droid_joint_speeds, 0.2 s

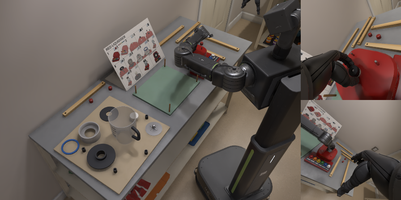R joints 146 52 -109 114 106 -72 41, 449 -155 1286, 0 0 -100, 94 35 0, 81, tips 13 -10 103, 18 89 104, 3 90 105, -11 90 102, -24 88 86. L joints 80 23 -90 79 47 -68 68, 642 67 962, 0 0 -100, -100 -5 0, 36, tips 12 -15 104, 20 -64 105, 5 -64 106, -9 -34 55, -18 -33 50. Torso joints 763. Base. Camera -583 884 2051, 62 -26 -74, -40 -92 -1

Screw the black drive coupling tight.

[0.00, 0.00, 0.00, 0.00, 0.00, 0.00, 0.00, 0.00, 0.000, 0.000, 0.000, 0.000, 0.000, 0.000, 0.000, 0.000, 0.000, 0.000, 0.000, 0.000, 0.000, 0.000, 0.000, -0.01, 0.00, 0.00, -0.01, 0.01, 0.03, -0.05, 0.65, 0.003, -0.018, 0.005, 0.000, 0.022, 0.000, 0.000, 0.033, 0.000, 0.000, 0.000, 0.000, 0.000, 0.000, 0.000, 0.000, 0.000, 0.000, 0.00]
